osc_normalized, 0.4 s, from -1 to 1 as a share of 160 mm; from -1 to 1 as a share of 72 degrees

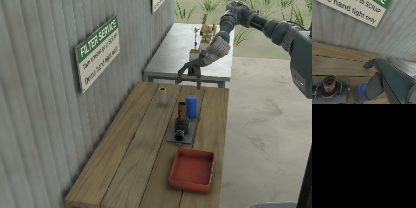R 516 -182 207, 17 13 -98, 76 -65 4, 89, tips 15 -5 124, 24 98 126, 7 99 125, -10 41 62, -22 39 56. Camera 699 1223 898, -2 -87 -49, -100 3 -2

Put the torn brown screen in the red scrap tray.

[0.149, 0.409, -0.056, 0.140, -0.137, -0.248, -0.83, -0.001, 0.008, 0.000, 0.000, 0.000, 0.000, 0.000, 0.000, 0.000, 0.000, 0.000, 0.010, 0.004, 0.002, 0.006]
